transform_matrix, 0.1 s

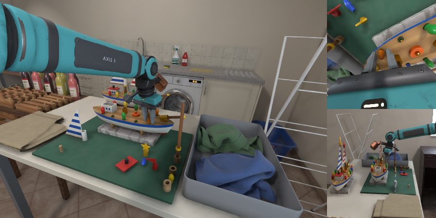R 809 -69 135, 17 -3 -98, 17 98 0, 28. Base. Camera 276 -338 443, 86 33 -40, 38 -92 5
matrix: -0.970 0.174 0.171 0.809 0.172 0.985 -0.029 -0.069 -0.173 0.001 -0.985 0.135; gripper: 0.028
base: 0.000 0.000 0.000

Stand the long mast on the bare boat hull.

matrix: -0.970 0.174 0.171 0.809 0.172 0.985 -0.029 -0.069 -0.173 0.001 -0.985 0.139
